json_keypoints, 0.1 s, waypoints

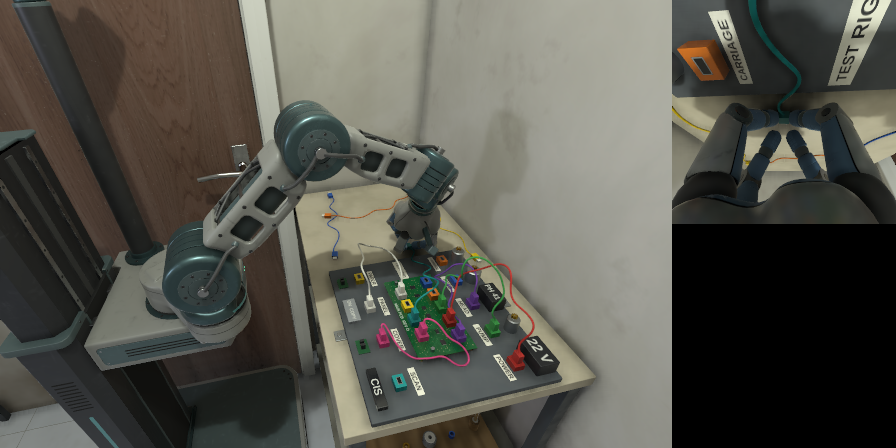R 596 70 24, 4 43 -90, -67 68 30, 20, tips 0 -22 157, 21 0 157, 0 18 156, -19 0 156. Base. Camera 295 -598 562, 14 82 -56, 98 -20 -5
{"arm": {"points": [591.2, 17.9, 131.9, 609.2, 56.4, 17.9, 582.2, 83.7, 30.0], "thumb": [0.0, -21.5, 157.0], "index": [21.4, 0.0, 156.7], "middle": [0.0, 17.8, 155.8], "ring": [-18.8, 0.0, 155.7]}, "base": [0.0, 0.0, 0.000]}

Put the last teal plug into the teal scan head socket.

{"arm": {"points": [591.5, 18.9, 134.9, 607.8, 58.3, 21.1, 581.5, 84.3, 32.9], "thumb": [0.0, -20.5, 156.4], "index": [18.7, 0.0, 156.1], "middle": [0.0, 17.6, 155.8], "ring": [-18.9, 0.0, 155.5]}}
